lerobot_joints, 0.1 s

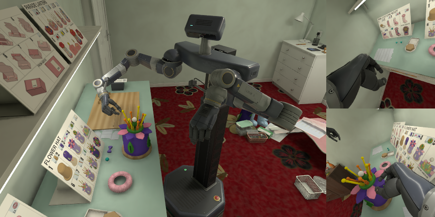R joints 64 92 -116 68 -7 75 142, 459 -240 1043, -50 71 -50, 82 58 0, 8, tips 15 31 124, 16 63 125, 6 44 74, -9 40 66, -22 40 59. L joints 81 100 -52 106 85 -95 40, 430 360 1219, 0 0 -100, -97 -25 0, 6, tips 15 -31 124, 16 -62 125, 6 -43 74, -10 -40 66, -21 -39 59. Torso joints 615. Base. Camera 897 774 1730, -51 -68 -53, -80 60 0
{"right_j1.pos": 63.6, "right_j2.pos": 92.1, "right_j3.pos": -115.8, "right_j4.pos": 68.2, "right_j5.pos": -7.0, "right_j6.pos": 74.7, "right_j7.pos": 141.9, "right_grip.pos": 8, "right_thumb_x.pos": 14.7, "right_thumb_y.pos": 30.7, "right_thumb_z.pos": 124.5, "right_index_x.pos": 15.7, "right_index_y.pos": 63.0, "right_index_z.pos": 124.9, "right_middle_x.pos": 6.4, "right_middle_y.pos": 43.6, "right_middle_z.pos": 74.2, "right_ring_x.pos": -9.4, "right_ring_y.pos": 40.0, "right_ring_z.pos": 66.0, "right_little_x.pos": -21.6, "right_little_y.pos": 39.5, "right_little_z.pos": 59.3, "left_j1.pos": 81.2, "left_j2.pos": 99.6, "left_j3.pos": -52.4, "left_j4.pos": 105.9, "left_j5.pos": 85.1, "left_j6.pos": -95.2, "left_j7.pos": 40.1, "left_grip.pos": 7, "left_thumb_x.pos": 14.7, "left_thumb_y.pos": -31.5, "left_thumb_z.pos": 124.0, "left_index_x.pos": 15.6, "left_index_y.pos": -62.4, "left_index_z.pos": 125.1, "left_middle_x.pos": 6.0, "left_middle_y.pos": -43.5, "left_middle_z.pos": 74.1, "left_ring_x.pos": -10.1, "left_ring_y.pos": -40.3, "left_ring_z.pos": 65.6, "left_little_x.pos": -21.2, "left_little_y.pos": -39.0, "left_little_z.pos": 59.2, "t1.pos": 615.3, "forward.pos": 0.0, "left.pos": 0.0, "turn_left.pos": 0.0}

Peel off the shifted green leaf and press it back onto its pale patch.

{"right_j1.pos": 63.7, "right_j2.pos": 92.2, "right_j3.pos": -115.8, "right_j4.pos": 68.4, "right_j5.pos": -7.0, "right_j6.pos": 74.5, "right_j7.pos": 141.9, "right_grip.pos": 8, "right_thumb_x.pos": 15.4, "right_thumb_y.pos": 30.2, "right_thumb_z.pos": 124.4, "right_index_x.pos": 15.6, "right_index_y.pos": 62.8, "right_index_z.pos": 124.9, "right_middle_x.pos": 6.4, "right_middle_y.pos": 43.7, "right_middle_z.pos": 73.7, "right_ring_x.pos": -9.5, "right_ring_y.pos": 40.0, "right_ring_z.pos": 66.1, "right_little_x.pos": -21.3, "right_little_y.pos": 39.6, "right_little_z.pos": 58.7, "left_j1.pos": 81.2, "left_j2.pos": 99.6, "left_j3.pos": -52.3, "left_j4.pos": 106.0, "left_j5.pos": 85.1, "left_j6.pos": -95.2, "left_j7.pos": 40.1, "left_grip.pos": 7, "left_thumb_x.pos": 14.8, "left_thumb_y.pos": -32.1, "left_thumb_z.pos": 124.0, "left_index_x.pos": 15.5, "left_index_y.pos": -62.9, "left_index_z.pos": 125.1, "left_middle_x.pos": 6.0, "left_middle_y.pos": -43.2, "left_middle_z.pos": 73.9, "left_ring_x.pos": -10.1, "left_ring_y.pos": -40.3, "left_ring_z.pos": 65.7, "left_little_x.pos": -20.9, "left_little_y.pos": -39.1, "left_little_z.pos": 59.3, "t1.pos": 615.2, "forward.pos": 0.1, "left.pos": -0.2, "turn_left.pos": 0.2}
